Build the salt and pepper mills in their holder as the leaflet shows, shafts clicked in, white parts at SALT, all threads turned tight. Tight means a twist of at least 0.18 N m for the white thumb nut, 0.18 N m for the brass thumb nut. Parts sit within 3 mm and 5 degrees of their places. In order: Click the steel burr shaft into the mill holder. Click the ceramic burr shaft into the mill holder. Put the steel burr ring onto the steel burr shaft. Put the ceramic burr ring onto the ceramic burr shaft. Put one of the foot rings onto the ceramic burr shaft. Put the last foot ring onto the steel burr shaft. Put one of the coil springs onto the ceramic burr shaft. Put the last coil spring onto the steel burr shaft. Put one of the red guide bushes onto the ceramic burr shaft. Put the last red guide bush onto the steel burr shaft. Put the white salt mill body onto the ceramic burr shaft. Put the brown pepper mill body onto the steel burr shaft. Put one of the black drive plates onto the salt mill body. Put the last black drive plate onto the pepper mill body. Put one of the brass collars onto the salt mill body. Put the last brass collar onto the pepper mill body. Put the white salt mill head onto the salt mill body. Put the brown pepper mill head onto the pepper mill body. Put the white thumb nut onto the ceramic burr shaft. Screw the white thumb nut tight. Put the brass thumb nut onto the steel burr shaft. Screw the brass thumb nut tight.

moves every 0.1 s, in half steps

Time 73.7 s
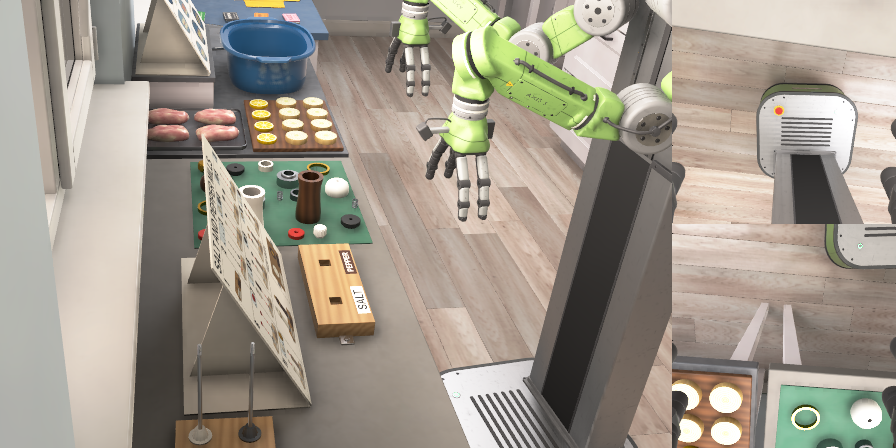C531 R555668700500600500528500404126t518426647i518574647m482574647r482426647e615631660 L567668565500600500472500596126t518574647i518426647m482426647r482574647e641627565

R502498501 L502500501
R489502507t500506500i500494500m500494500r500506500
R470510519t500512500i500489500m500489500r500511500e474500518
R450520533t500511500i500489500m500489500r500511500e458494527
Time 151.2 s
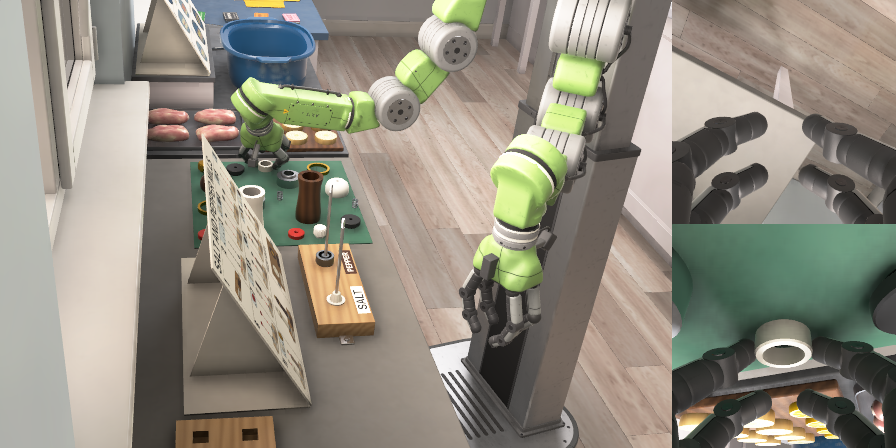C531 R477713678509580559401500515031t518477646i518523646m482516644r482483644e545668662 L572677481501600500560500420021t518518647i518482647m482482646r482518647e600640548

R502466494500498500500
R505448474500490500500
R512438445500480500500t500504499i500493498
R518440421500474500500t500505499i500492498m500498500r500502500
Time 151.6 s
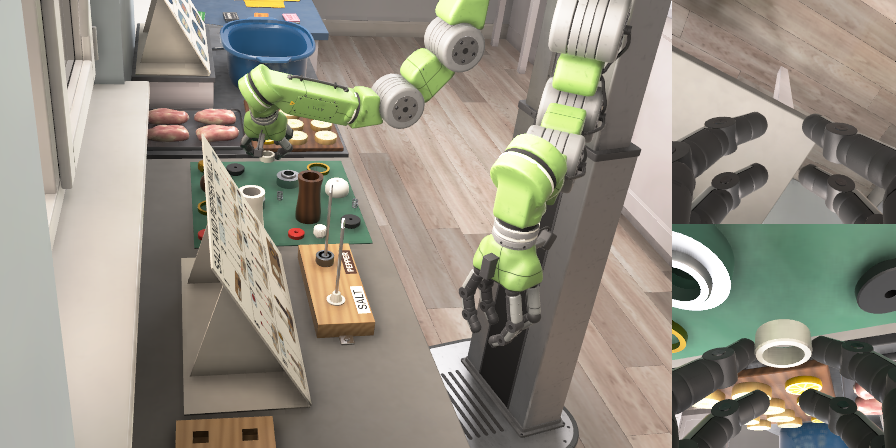C531 R478703669502580560400499505031t518477646i518523646m482517645r482482645e547666661 L572677481501600500560500420021t518518647i518482647m482482646r482518647e600640548

R518446409501470498500t500506498i500490497m500497499r500503499
R520452405503466499500t500508498i500489497m500496499r500504499
R520454405501466498500i500488496m500495498r500505498
R520454405500466500500t500509497i500487496m500495498
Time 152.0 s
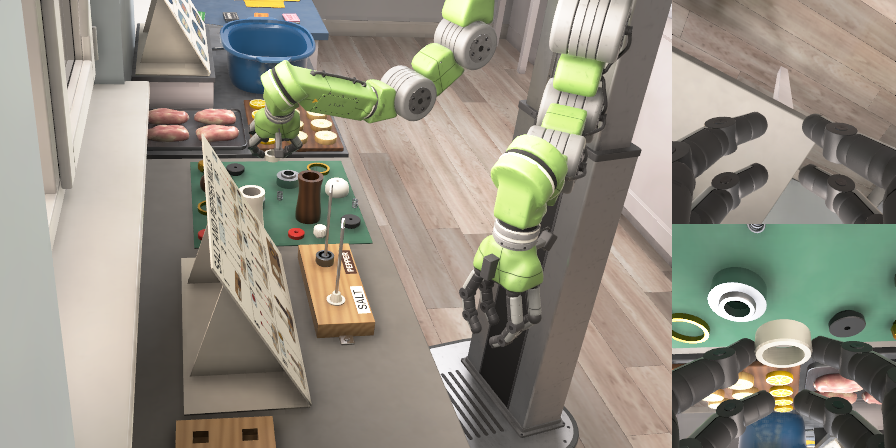C531 R481694652490580560401500484030t518477646i518523646m482514644r482486644e551659655 L572677481501600500560500420021t518518647i518482647m482482646r482518647e600640548

R520452405500466500500r500503499
R520452405500466500500
R517452406498468499500
R517452406498468499500
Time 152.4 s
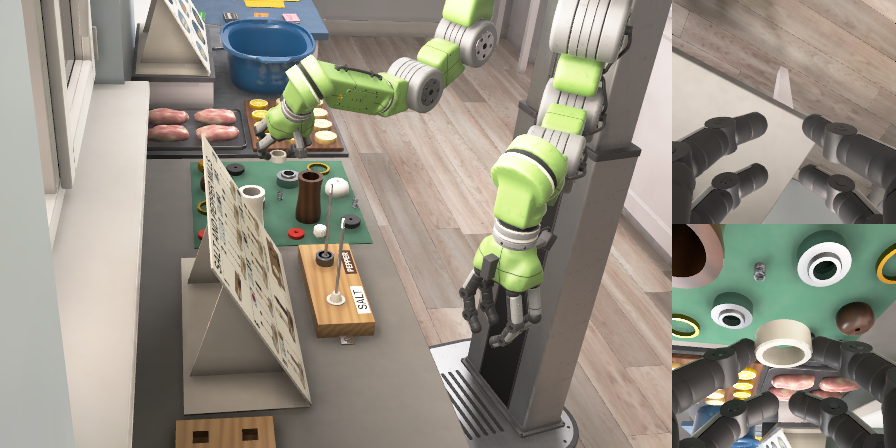C531 R485682628474580555410499457030t518477646i518523646m482510642r482489643e553652649 L572677481501600500560500420021t518518647i518482647m482482646r482518647e600640548

R519452407499466497500
R519454407501466498500t500507498i500489497m500502501r500498501
R519452407500466500500t500508498i500488497m500501501r500500501
R519452407498466499500t500507498i500489497m500502501r500498501
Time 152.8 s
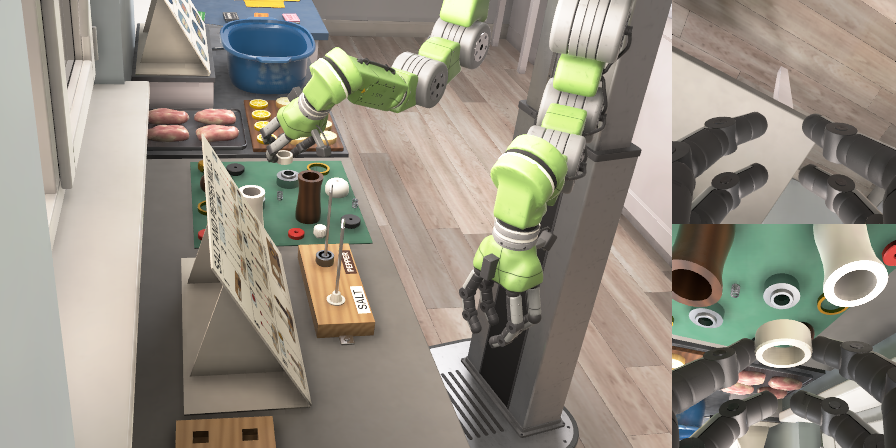C531 R488672607461579547423500436030t518477646i518523646m482511643r482488643e554645640 L572677481501600500560500420021t518518647i518482647m482482646r482518647e600640548

R521454408498466499500t500508498i500487496m500500501r500501500
R523456406498464499500t500507498i500489497m500501500r500499500
R526460405498464499500t500508497i500487496m500499499r500501499
R530464407497464501500t500509497
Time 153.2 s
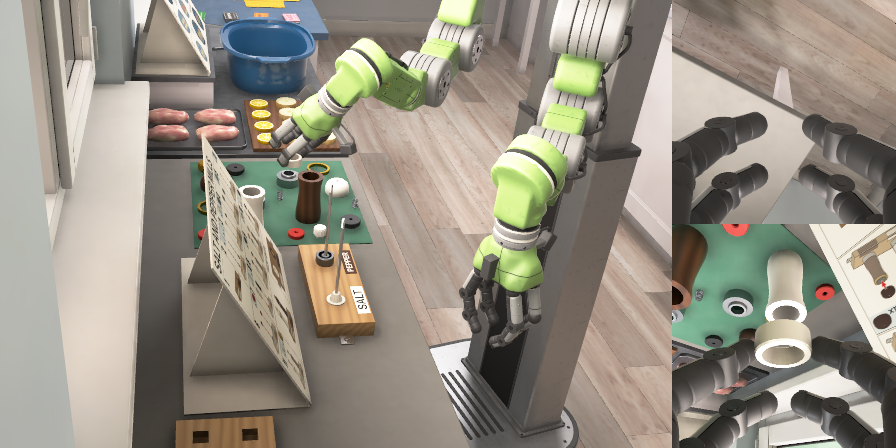C531 R492664587451580535442501419030t518477646i518523646m482511643r482488643e555641630 L572677481501600500560500420021t518518647i518482647m482482646r482518647e600640548

R536470407497464501500
R540474406498462499500
R544480408500462500500
R548486409497462501500
